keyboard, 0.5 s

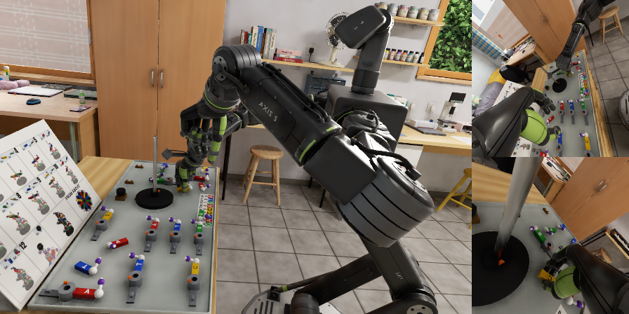R -135 519 953, 0 100 0, -47 0 88, 10, tips 15 31 125, 23 57 125, 6 56 125, -10 43 56, -22 42 50. L -37 237 599, 0 100 0, 53 1 -85, 31, tips 15 -24 125, 24 -70 126, 6 -70 125, -10 -40 66, -21 -39 59. Base. Camera 547, 4 37 93, 99 -11 0

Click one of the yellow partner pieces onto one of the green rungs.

R> f12 w1 x10
